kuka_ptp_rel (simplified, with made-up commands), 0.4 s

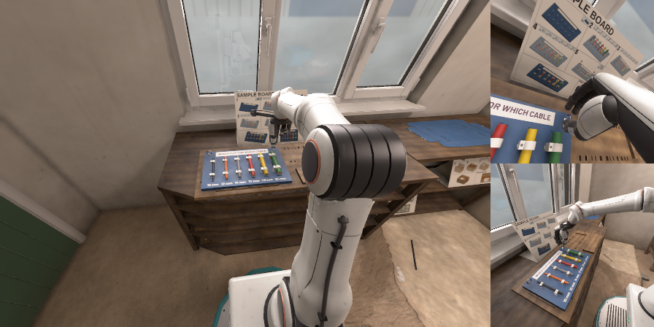R joints 7 13 93 -23 45 6, 710 -86 90, -2 -1 -100, 95 -31 -1, 23, tips 21 44 177, 34 89 178, 9 89 178, -14 57 93, -30 55 85. Torso joints 284. Base. Head -7 42. Camera 24 146 578, 74 -9 -67, -12 -99 0

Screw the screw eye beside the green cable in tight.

PTP_REL {A1 4.12, A2 0.59, A3 -0.80, A4 19.78, A5 0.49, A6 -32.24}
GRIP(23.6)
